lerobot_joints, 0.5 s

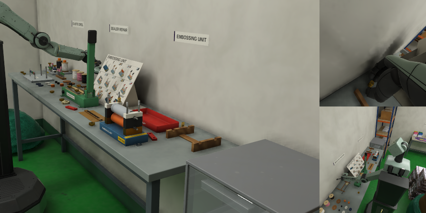R joints -97 46 31 -47 -65 90, 126 731 22, 10 12 -99, 90 41 14, 27, tips 20 33 148, 31 79 150, 9 79 150, -13 48 79. Torso joints 688. Base. Camera 2186 -293 534, -79 55 -26, 57 82 3
{"j1.pos": -97.1, "j2.pos": 45.7, "j3.pos": 30.9, "j4.pos": -46.7, "j5.pos": -65.3, "j6.pos": 90.1, "grip.pos": 23, "thumb_x.pos": 19.8, "thumb_y.pos": 33.1, "thumb_z.pos": 148.5, "index_x.pos": 30.6, "index_y.pos": 78.9, "index_z.pos": 149.8, "middle_x.pos": 8.5, "middle_y.pos": 79.4, "middle_z.pos": 149.6, "ring_x.pos": -13.4, "ring_y.pos": 48.4, "ring_z.pos": 79.4, "t1.pos": 687.5, "forward.pos": 0.0, "left.pos": 0.0, "turn_left.pos": 0.0}

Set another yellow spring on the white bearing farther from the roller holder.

{"j1.pos": -97.2, "j2.pos": 45.7, "j3.pos": 31.0, "j4.pos": -46.7, "j5.pos": -65.4, "j6.pos": 90.1, "grip.pos": 10, "thumb_x.pos": 19.0, "thumb_y.pos": 39.9, "thumb_z.pos": 148.5, "index_x.pos": 30.6, "index_y.pos": 71.0, "index_z.pos": 149.8, "middle_x.pos": 8.5, "middle_y.pos": 69.6, "middle_z.pos": 149.6, "ring_x.pos": -13.5, "ring_y.pos": 48.8, "ring_z.pos": 78.9, "t1.pos": 687.5, "forward.pos": 0.0, "left.pos": 0.0, "turn_left.pos": 0.0}
